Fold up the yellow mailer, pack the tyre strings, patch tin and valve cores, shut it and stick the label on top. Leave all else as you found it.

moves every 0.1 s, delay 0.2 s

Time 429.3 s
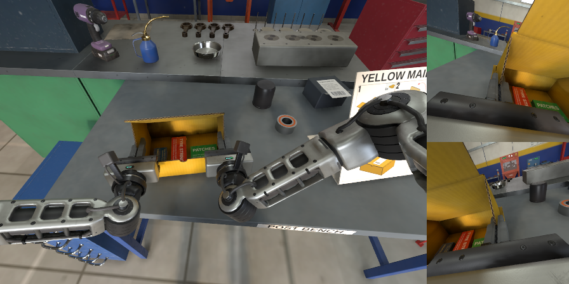C549 R506602345488512599599500512002e569553303 L451602339488512599599500512003e392569268 E500549

hold
hold
R500499501
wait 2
R500499500500501500540
R500499500500501500540
R500500500500500500540
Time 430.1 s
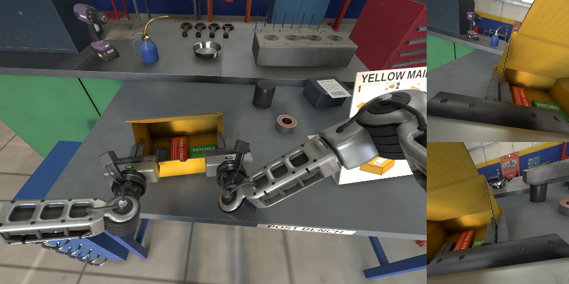C549 R506602345488512598599500512003e570553303 L451602339488512599599500512003e392569268 E500549

R500501500500500500522
hold
hold
hold
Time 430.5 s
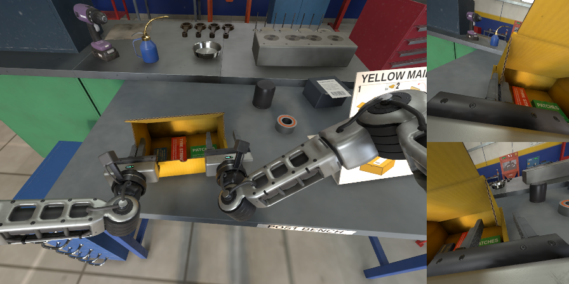C549 R506602345488512599599500512064e570553303 L451602339488512599599500512003e392569268 E500549

R501499489e506504498
R504496473499498499500e515513492
R509493470497494498500e530510489
R513491481493489498500e544497487
R514490491491485497500e549481487
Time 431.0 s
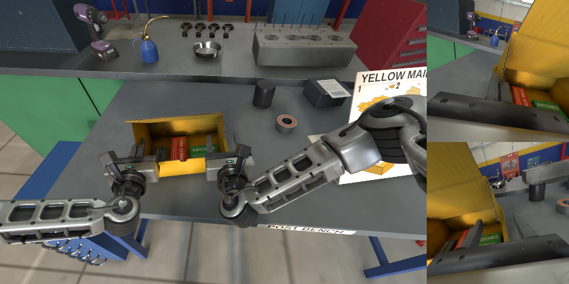C549 R506601340487513598599500513064e572555302 L451602339488512599599500512003e392569268 E500549

R515488495491484496500e547471486
R515489496491484496500e548472480
R515490496490484496500e547472475
R514489496490484496500e542473472
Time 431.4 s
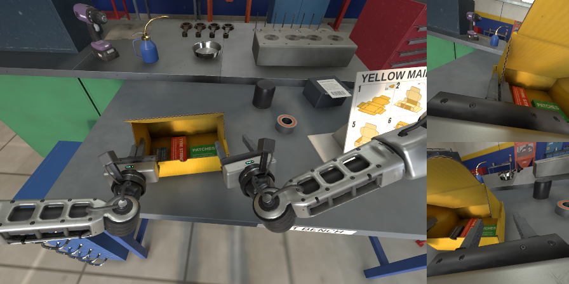C549 R512597334470525592595498532064e591549296 L451602339488512599599500512003e392569268 E500549

R511488497490483495500e533470474
R507486498490484494500e524469479
R504484500491485493500e515466485 Le500500500
R500482502491485491500e505461493
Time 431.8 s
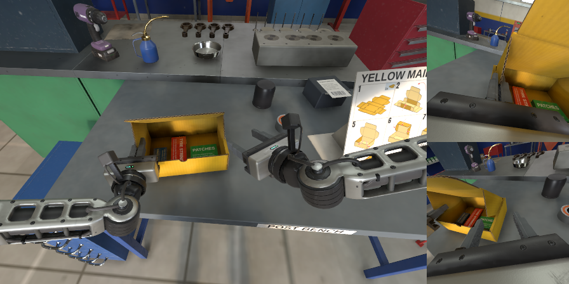C549 R518592333451540578584498554064e609537285 L451602339488512599599500512003e392569268 E500549

R497481504492485490500e495455500
R495480504492485490500e486448503
R494480504492486489500e474438505
R495482504493489491500e470440503
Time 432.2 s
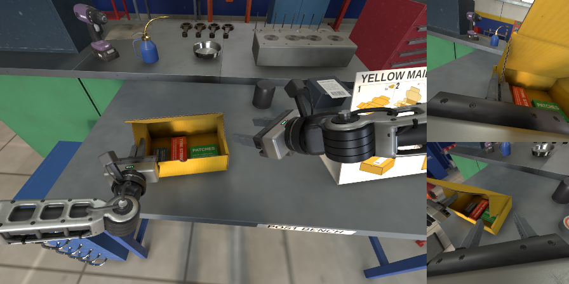C549 R519585333442556560570496572064e612521282 L451602339488512599599500512003e392569268 E500549

R497487504496493494500
R500493503497495496500e479470499
R501495502497496496500e485480499
R499494502498497497500e490486499
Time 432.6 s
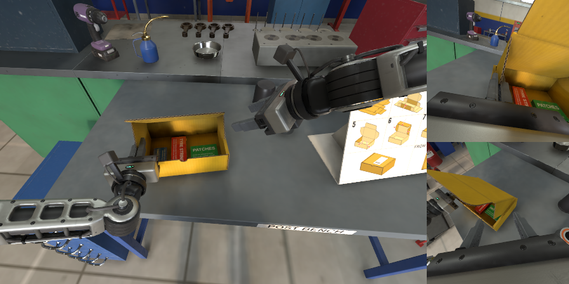C549 R517577335441568544556495583064e601498283 L451602339488512599599500512003e392569268 E500549

R499493503498497497500e493491499
R499494502498496496500e497496499
R497489502496492494500e511514501
R495483503494488492500e517528506
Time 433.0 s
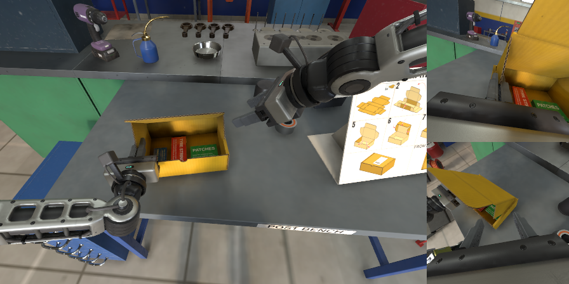C549 R517575336443572539552495585064e596491282 L451602339488512599599500512003e392569268 E500549

R494481504493486490500e506522510
R491482504494486488500e488507514
R482485503496487486500e473494517
R475490503498488485500e461488519
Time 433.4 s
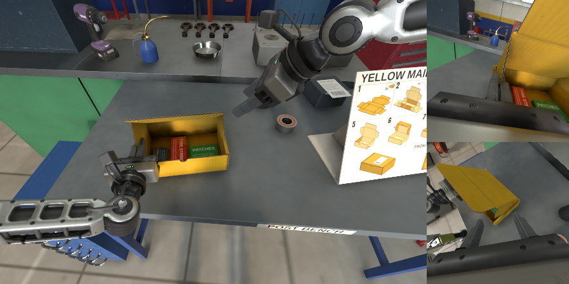C549 R515568337446581525538497592064e600498284 L450602339488512599599500512003e391569268 E500549

R467495503501489485500e451485519
R461499503503490484500e444486517
R458501503505490484500e439488513
R457502503505490484500
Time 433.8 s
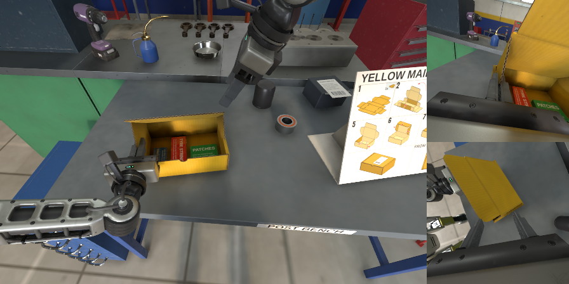C549 R505564339461591513519494598064e584495292 L451602339488512599599500512003e392569268 E500549

R457501503506491484500
R457501503506491484500
R462505499503492486500e442507499
R469510494500493488500e451510497
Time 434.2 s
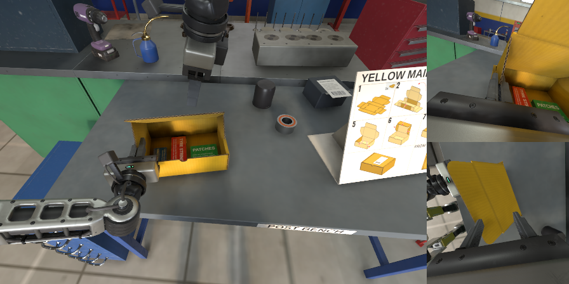C549 R487564340482597516502484599064e557492297 L451602339488512599599500512003e392569268 E500549

R481509494500495493500
R492505498500498497500
R500501500
hold
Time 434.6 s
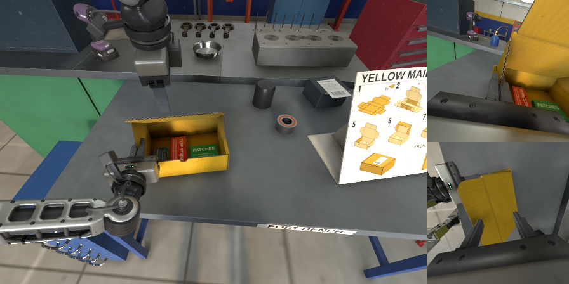C549 R474567338498598517489483598064e537495296 L451602339488512599599500512003e392569268 E500549

hold
R500505496
R501512489
R502519486501500500500
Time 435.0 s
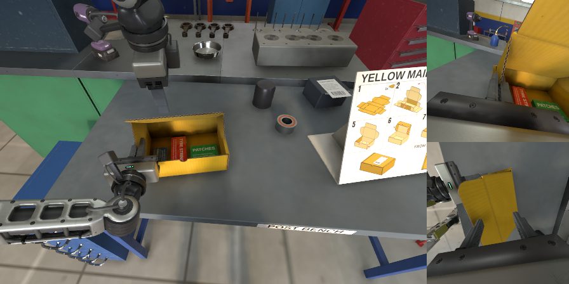C549 R473567338498599517488483598064e537496296 L451602339488512599599500512003e392569268 E500549

R502524487502500500500
R501530492e502512507
R500533499
R500531507499500500500
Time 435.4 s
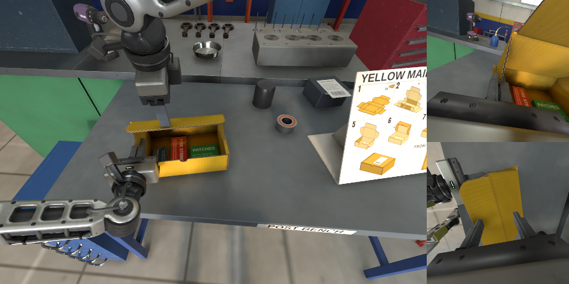C549 R474574333498598519489481598064e538495296 L451602339488511599599500512003e392569268 E500549

R499528513499500500500e498528511
R498524518495500499500e497535511
R498519520490500499500
R498512515492500499500
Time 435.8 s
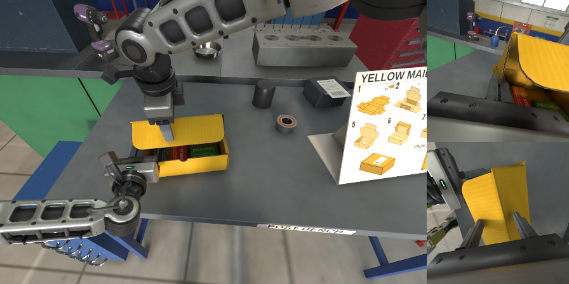C549 R474586335498598517488483598065e537505301 L451602339488512599599500512003e392569268 E500549

R499506507497500500500
hold
R500502501501500500497
R500502501501500500496 L501500499500501499518
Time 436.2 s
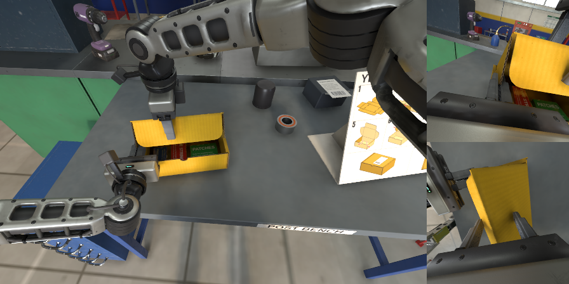C549 R473591340499600506488493599065e534515303 L450602339487513598599500513003e392569268 E500549

R500502501500500500509
L500500499
hold
hold
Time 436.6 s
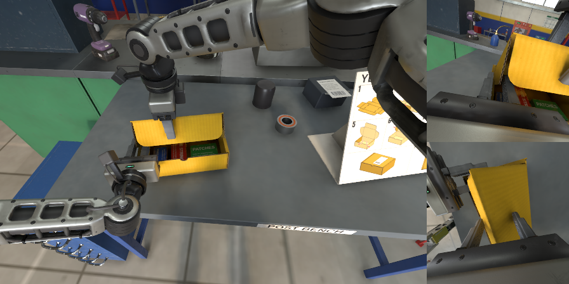C549 R473591340499600507488493599064e534515303 L451602339488513599599500512021e392569268 E500549

L501499489
L503497474
L500494465500500502500e494500490
L495490464499500505500e491496489
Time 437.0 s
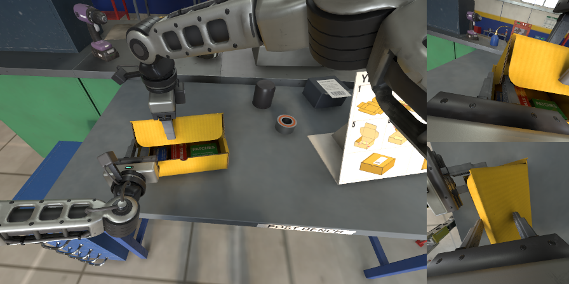C549 R473591340499600507488493599064e534515303 L451602337488513599599500512021e391569267 E500549

R501505501505499500500 L483485479498499509500e485486489
R501510500510498501500e510497502 L471481499496499514500
R502514499514498502500e511497503 L463479514496499517500
R502517497515499502500e508496501 L462480518495499518500
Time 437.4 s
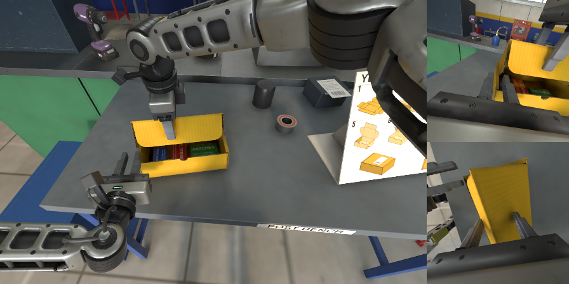C549 R473591340499600509487491599064e535515303 L448598324487514598599507512021e387567262 E500549

R502516496515500502500e504498501 L463483519495498518500
R501515496515500502500e502501501 L465486519495498517500
R501513495510500501500e502503501 L466489521495499517500
R501511494502500500500e503507502 L466491523495499517500
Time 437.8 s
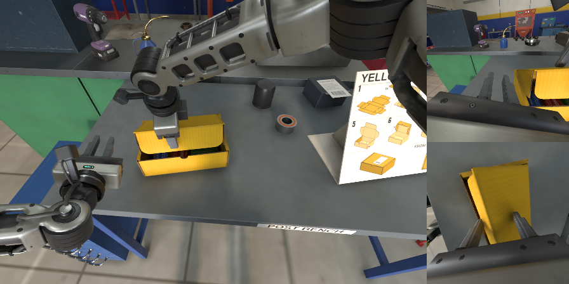C549 R474597338496595530486470594064e538513303 L432589330482517597594533512021e378553257 E500549

R501509493493500499500e504513504 L467493524495499518500
R501508492486500498500e504516504 L468494524495499518500
R501507491482500497500e501517503 L469495525495499517500
R501507491480500497500e499518502 L469496525495498517500
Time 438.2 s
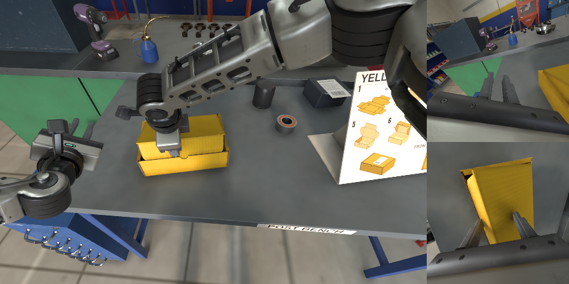C549 R474601336495593535486464592064e539516304 L418586340476518595582557510021e375545253 E500549

R501507491480500497500 L469497525495498517500
R501508492480499497500 L470498526495499517500
R500509493485499499500 L470498526495499517500
R500511496 L470497526495499518500
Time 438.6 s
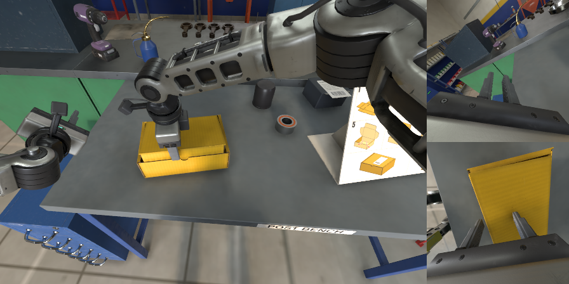C549 R474604333499599510486490598064e539523305 L404584350469518593564577507021e375543253 E500549

R500509497 L471498526495499518500
R500505498499500499500 L471497526495499517500
L470497526495499517500
L470498526495499517500
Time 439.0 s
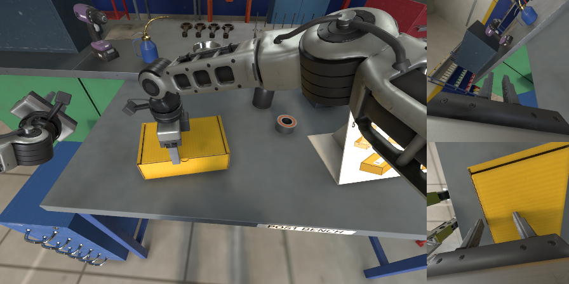C549 R475607332500600498485502599064e537529305 L391583362463516591542591501021e376543257 E500549

R501490498 L474498523495499515500
R503474498 L479498519496499513500
R515467494500500501500e521474503 L487498511498499508500
R532472487502500501500e540468503 L495500504
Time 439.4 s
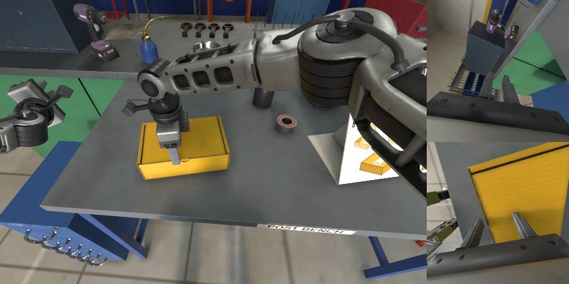C549 R475606331501600497485503599063e537528305 L379582372458513590518598494021e378543262 E500549

R540481484503500500500e546471501 L500500500e500497502
R537487484503500500500 L501500500500500500500
R524493490 L500500500
R510497496
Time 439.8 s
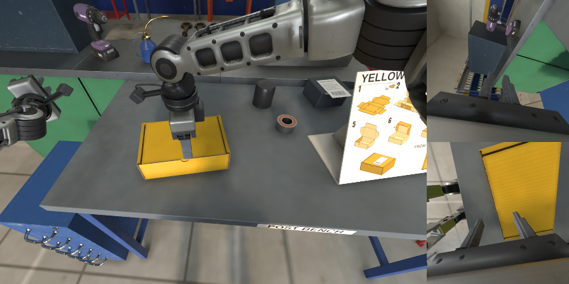C549 R486594327500600500485500599063e551516306 L375581376456512589511599493021e379543264 E500549

R501499500500500500500
R499500500
hold
B500500497
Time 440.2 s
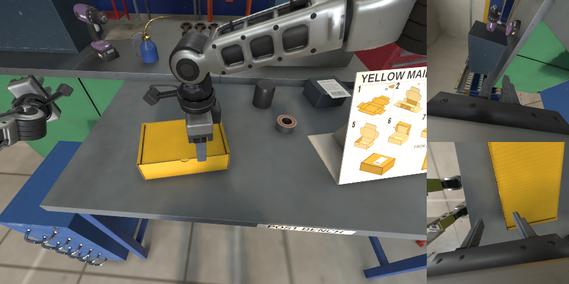C549 R492592324500600502485498599063e558513306 L376581376456512589511599493021e379543265 E500549

B500500491
B500500482
B500500473
R501500500 L501500501 B500500464
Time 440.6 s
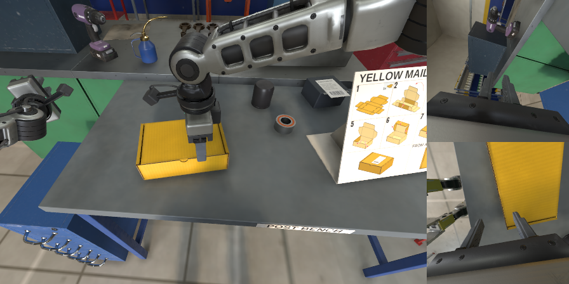C549 R492592324500600502485498599063e558513306 L376581376456512589511599493021e379543265 E500549

L501500501 B500500456
B500500449
L501500500 B500500443
L501500500 B500500436
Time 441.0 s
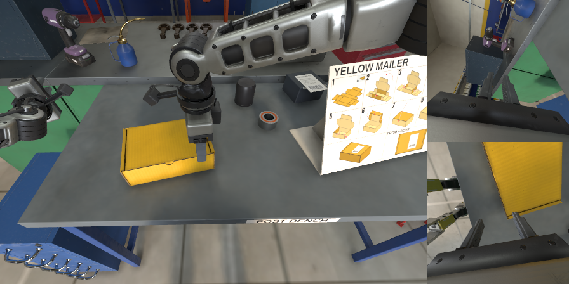C549 R492592324500600502485498599063e559513306 L376581376456512589511599492021e379543265 E500549

R501500500 B500500431
L501500500 B500500426
L501500500 B500500423
B500500420
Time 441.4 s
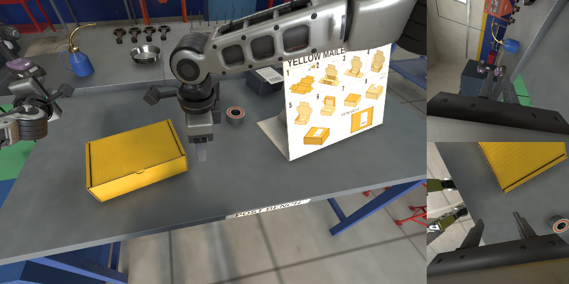C549 R492592324500600502485498599063e559513306 L376581376456512589511599493021e379543265 E500549

B500500418
B500500416
B500500416
B500500417
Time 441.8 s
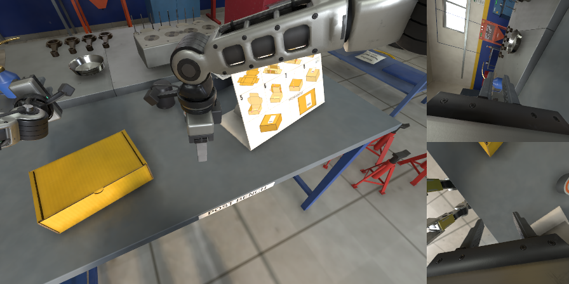C549 R493592324499600502485498599063e559513306 L376582376456512589511599493021e379543265 E500549

L500499500 B500500420
B500500422
B500500426
B500500430
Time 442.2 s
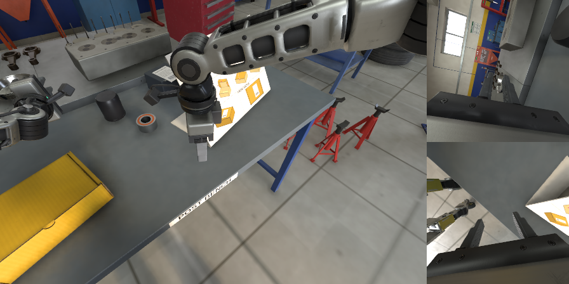C549 R492592324499600502485498599063e559513306 L376581376456512589511599492021e379543265 E500549

B500500436
B500500442
L499500499 B500500448
B500500455
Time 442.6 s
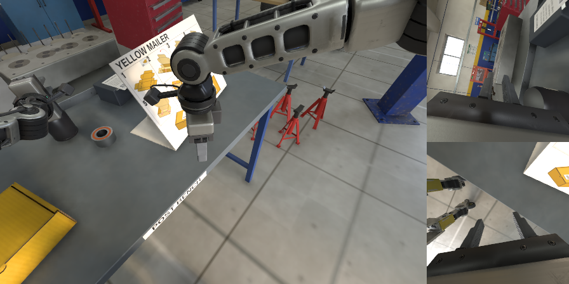C549 R492592324499600502485498599063e559513306 L376581376456512589511599493021e379543265 E500549

R499500500 B500500464
L499501499 B500500472
B500500480
B500500489
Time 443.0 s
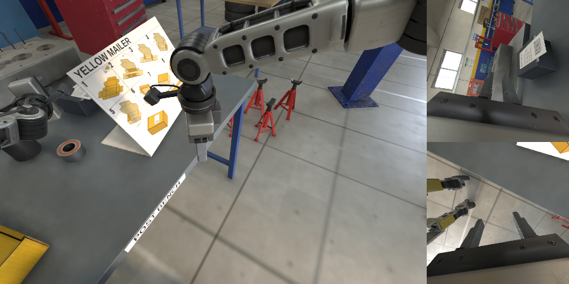C549 R492592324499600502485498599063e558513306 L376581376456512589511599493021e379543265 E500549

R499500500 L499500499
hold
hold
hold
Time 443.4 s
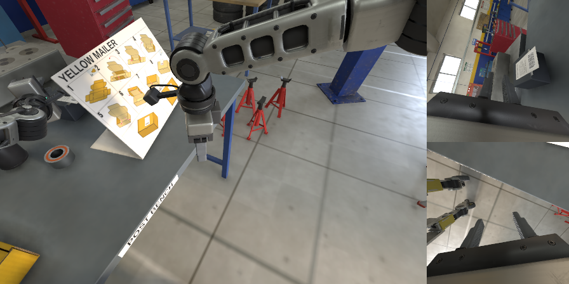C549 R492592324499600502485498599063e558513306 L376581375456512589511599493021e379543265 E500549

L507511506
L514522512
L520531517500499500500
L521534518
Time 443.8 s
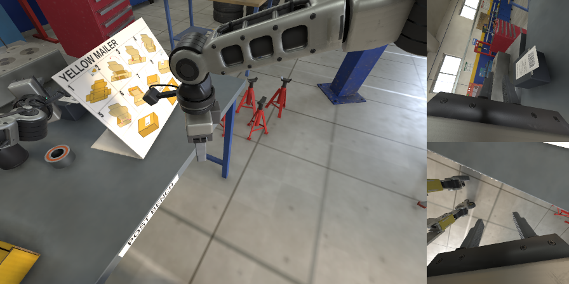C549 R492592324500600502485498599063e558513306 L376583376456512589511599493021e380544266 E500549

L517535515
L510533512
L502529510
L497523510
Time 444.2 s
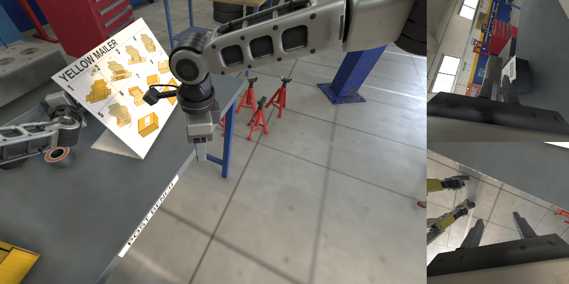C549 R492592324500600502485498599063e558513306 L384597383456511589511599493021e389553276 E500549

L493514514e516507513
L492506518
L491501519
L491502517
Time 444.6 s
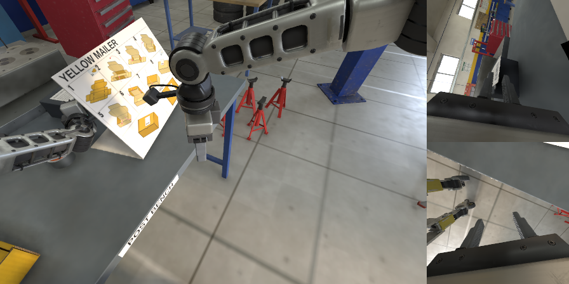C549 R492592324500600502485498599063e558513306 L384607388456511589511599493021e396559281 E500549

L494501511
L498501504
hold
hold
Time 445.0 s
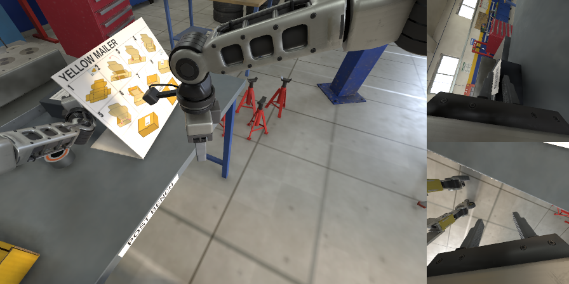C549 R492592324500600502485498599063e558513306 L380607395456511589511599493021e403561286 E500549

L500500500499499500495
hold
L500499500500500500500
L500500500500500500495
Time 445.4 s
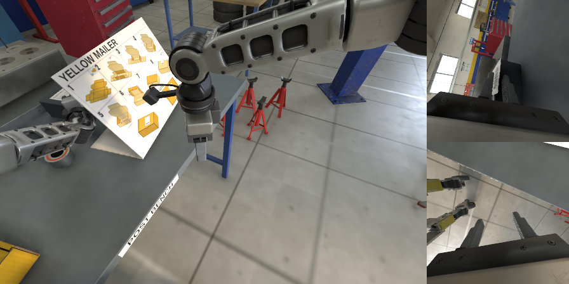C549 R492592324500600502485498599063e558513306 L380607395455512588511599492015e403561286 E500549

hold
L501500500500500500497
hold
L500500500500500500497
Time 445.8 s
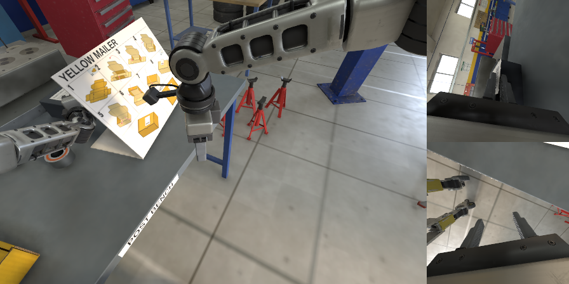C549 R492592324500600502485498599063e558513306 L380607395455512588511599492005e403561286 E500549

hold
hold
L500501500
L499489498499501501500
